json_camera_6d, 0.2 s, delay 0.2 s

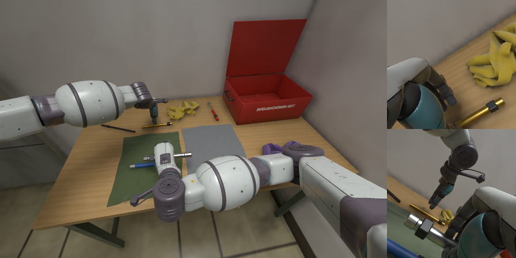R -115 115 620, -8 21 97, -13 -97 20, 16, tips 22 40 153, 29 76 154, 6 76 154. L -218 -62 842, 0 71 71, 19 70 -69, 34, tips 21 -31 153, 30 -85 154, 6 -85 154. Base. Head -12 45. Camera 1421, 0 -71 -71
{"right": {"position": [-0.115, 0.115, 0.620], "rotation": [-0.988, 0.111, -0.109, -0.131, -0.970, 0.203], "gripper": 0.016, "thumb": [0.022, 0.040, 0.153], "index": [0.029, 0.076, 0.154], "middle": [0.006, 0.076, 0.154]}, "left": {"position": [-0.218, -0.062, 0.842], "rotation": [0.982, -0.132, 0.137, 0.191, 0.696, -0.692], "gripper": 0.034, "thumb": [0.021, -0.031, 0.153], "index": [0.030, -0.085, 0.154], "middle": [0.006, -0.085, 0.154]}, "base": [0.000, 0.000, 0.000], "head": [-0.211, 0.786]}

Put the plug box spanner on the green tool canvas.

{"right": {"position": [-0.177, 0.136, 0.623], "rotation": [-0.987, 0.110, -0.119, -0.129, -0.977, 0.168], "gripper": 0.001, "thumb": [0.025, 0.068, 0.143], "index": [0.029, 0.057, 0.148], "middle": [0.006, 0.066, 0.150]}, "left": {"position": [-0.214, -0.055, 0.847], "rotation": [0.982, -0.132, 0.136, 0.190, 0.696, -0.692], "gripper": 0.032, "thumb": [0.021, -0.032, 0.153], "index": [0.030, -0.085, 0.155], "middle": [0.006, -0.085, 0.154]}, "base": [0.000, 0.000, 0.000], "head": [-0.212, 0.786]}
